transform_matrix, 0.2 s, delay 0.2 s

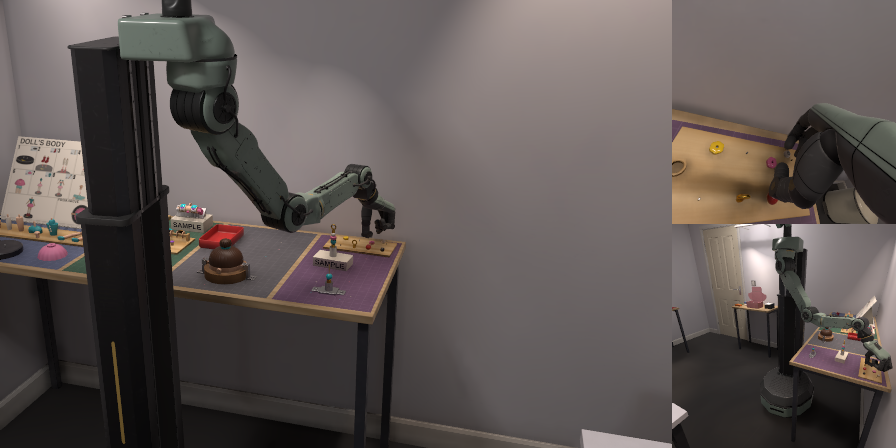R 414 647 837, 0 0 -100, 55 84 0, 14, tips 22 33 129, 23 80 130, 8 52 89, -13 49 80. Base. Camera 555 -1421 1637, -12 93 -35, 99 14 2
matrix: -0.835 0.550 -0.002 0.414 0.550 0.835 -0.002 0.647 0.001 -0.002 -1.000 0.837; gripper: 0.014; thumb: 0.022 0.033 0.129; index: 0.023 0.080 0.130; middle: 0.008 0.052 0.089; ring: -0.013 0.049 0.080
base: 0.000 0.000 0.000

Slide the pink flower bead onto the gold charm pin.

matrix: -0.835 0.550 -0.002 0.409 0.550 0.835 -0.002 0.649 0.001 -0.003 -1.000 0.813; index: 0.023 0.079 0.130; ring: -0.013 0.048 0.079
